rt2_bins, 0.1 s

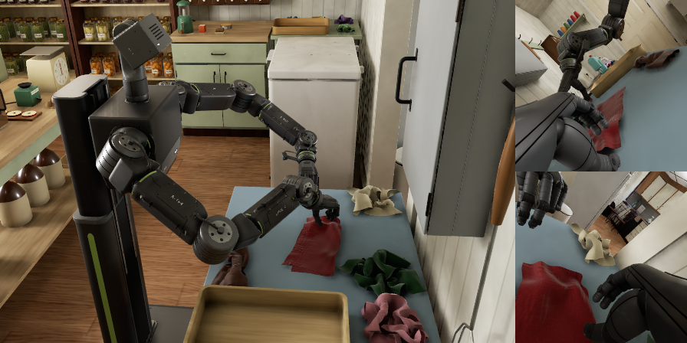R 578 13 835, 10 10 -99, 72 68 14, 25, tips 12 20 104, 20 58 105, 5 58 105, -8 33 55, -18 33 50. L 506 185 818, 4 -45 -89, -8 89 -45, 32, tips 13 -17 104, 20 -62 105, 5 -62 105, -8 -34 55, -18 -33 50. Base. Camera 561 -1253 1675, -13 87 -47, 99 13 -3

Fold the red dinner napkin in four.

0 121 119 127 128 128 135 174 128 128 128 128 128 128 128 128 128 128 128 128 128 128 128 128 128 127 128 128 127 152 128 128 128 128 128 128 128 128 128 128 128 128 128 128 128 128 128 128
